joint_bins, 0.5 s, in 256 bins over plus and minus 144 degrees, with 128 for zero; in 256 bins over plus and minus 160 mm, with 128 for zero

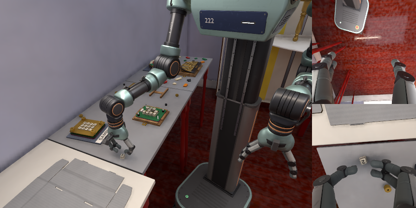R joints 15 0 71 0 -85 73, 492 -235 29, 0 1 -100, 30 -95 -1, 26, tips 0 -22 129, 12 21 130, -12 21 130. L joints -28 5 128 4 -99 -75, 263 250 115, 0 0 -100, -21 98 0, 126, tips 0 75 145, 12 -74 147, -12 -74 147. Torso joints 924. Base. Camera 785 293 621, -59 -61 -53, -69 72 -6

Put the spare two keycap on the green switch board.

129 128 125 128 131 128 28 128 131 128 128 122 128 128 122 128 128 128 128 128 128 128 255 128 128 128 128 128 128 128 128 128 128 128 128 128
